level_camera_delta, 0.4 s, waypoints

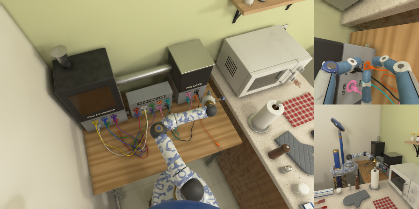R 332 1169 716, 15 65 75, -14 76 -63, 24, tips 0 -20 146, 18 10 146, -17 10 146. Base. Camera 1335, -1 87 49, 100 1 0

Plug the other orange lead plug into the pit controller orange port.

R533510464499554499500t500500500i500500500m500500500 B500500500
